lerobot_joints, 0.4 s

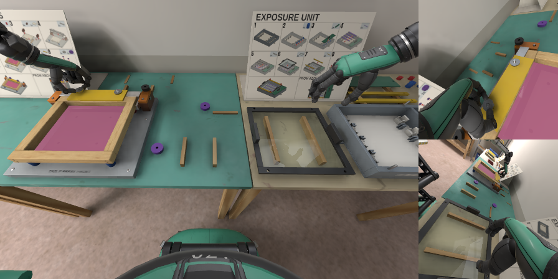R joints 83 77 -66 93 119 -79 -60, 480 -337 159, 0 0 -100, 26 96 0, 63, tips 15 8 124, 24 86 126, 6 86 126, -10 40 66, -21 39 59. L joints 91 38 -57 12 89 -83 -56, 611 476 82, -24 -6 -97, -84 52 18, 11, tips 18 -29 106, 18 -64 108, 6 -44 65, -10 -42 57, -22 -41 52. Torso joints 223. Base. Head 0 46. Camera 143 0 442, 58 0 -82, 0 -100 0
{"right_j1.pos": 83.0, "right_j2.pos": 76.8, "right_j3.pos": -66.3, "right_j4.pos": 93.0, "right_j5.pos": 118.8, "right_j6.pos": -79.4, "right_j7.pos": -60.1, "right_grip.pos": 66, "right_thumb_x.pos": 14.9, "right_thumb_y.pos": 7.9, "right_thumb_z.pos": 124.4, "right_index_x.pos": 23.7, "right_index_y.pos": 86.0, "right_index_z.pos": 125.7, "right_middle_x.pos": 6.0, "right_middle_y.pos": 85.7, "right_middle_z.pos": 125.8, "right_ring_x.pos": -10.0, "right_ring_y.pos": 40.0, "right_ring_z.pos": 66.0, "right_little_x.pos": -21.2, "right_little_y.pos": 39.2, "right_little_z.pos": 59.3, "left_j1.pos": 90.8, "left_j2.pos": 37.9, "left_j3.pos": -57.3, "left_j4.pos": 12.5, "left_j5.pos": 89.0, "left_j6.pos": -83.5, "left_j7.pos": -56.3, "left_grip.pos": 11, "left_thumb_x.pos": 17.5, "left_thumb_y.pos": -28.6, "left_thumb_z.pos": 106.5, "left_index_x.pos": 17.5, "left_index_y.pos": -64.1, "left_index_z.pos": 108.0, "left_middle_x.pos": 6.3, "left_middle_y.pos": -44.1, "left_middle_z.pos": 64.8, "left_ring_x.pos": -9.8, "left_ring_y.pos": -42.2, "left_ring_z.pos": 57.2, "left_little_x.pos": -21.7, "left_little_y.pos": -40.8, "left_little_z.pos": 52.4, "t1.pos": 222.8, "forward.pos": 0.0, "left.pos": 0.0, "turn_left.pos": 0.0, "pan.pos": 0.1, "tilt.pos": 46.3}

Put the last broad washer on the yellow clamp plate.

{"right_j1.pos": 83.1, "right_j2.pos": 76.8, "right_j3.pos": -66.3, "right_j4.pos": 92.9, "right_j5.pos": 118.8, "right_j6.pos": -79.4, "right_j7.pos": -60.1, "right_grip.pos": 66, "right_thumb_x.pos": 15.0, "right_thumb_y.pos": 8.3, "right_thumb_z.pos": 124.4, "right_index_x.pos": 23.7, "right_index_y.pos": 86.1, "right_index_z.pos": 125.7, "right_middle_x.pos": 6.0, "right_middle_y.pos": 86.0, "right_middle_z.pos": 126.0, "right_ring_x.pos": -10.0, "right_ring_y.pos": 40.0, "right_ring_z.pos": 66.1, "right_little_x.pos": -20.9, "right_little_y.pos": 39.3, "right_little_z.pos": 59.3, "left_j1.pos": 89.6, "left_j2.pos": 38.6, "left_j3.pos": -56.6, "left_j4.pos": 13.8, "left_j5.pos": 89.2, "left_j6.pos": -83.2, "left_j7.pos": -55.9, "left_grip.pos": 0, "left_thumb_x.pos": 18.0, "left_thumb_y.pos": -30.5, "left_thumb_z.pos": 104.6, "left_index_x.pos": 18.6, "left_index_y.pos": -58.9, "left_index_z.pos": 105.9, "left_middle_x.pos": 6.2, "left_middle_y.pos": -44.1, "left_middle_z.pos": 65.1, "left_ring_x.pos": -9.9, "left_ring_y.pos": -42.3, "left_ring_z.pos": 56.9, "left_little_x.pos": -21.4, "left_little_y.pos": -40.8, "left_little_z.pos": 52.5, "t1.pos": 222.5, "forward.pos": 0.0, "left.pos": 0.1, "turn_left.pos": 0.0, "pan.pos": 0.1, "tilt.pos": 46.2}
